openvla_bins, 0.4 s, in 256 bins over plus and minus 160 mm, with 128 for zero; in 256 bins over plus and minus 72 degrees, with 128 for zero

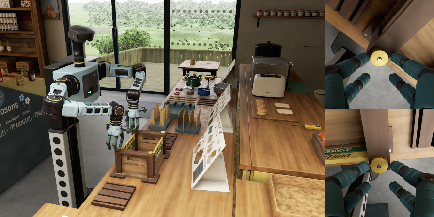R -257 205 1524, -8 92 38, -33 33 -88, 31, tips 18 -23 131, 19 24 131, -19 23 131, -19 -23 131. L -190 124 1747, -8 95 31, 44 32 -84, 31, tips 19 24 131, 19 -24 131, -19 -23 131, -19 23 131. Base. Camera 1676, 0 -94 -35

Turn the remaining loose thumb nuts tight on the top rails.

132 132 118 128 46 97 69 128 128 128 128 128 128 128 128 128 128 128 128 138 130 123 128 46 97 72 128 128 128 128 128 128 128 128 128 128 128 128 128 128 128
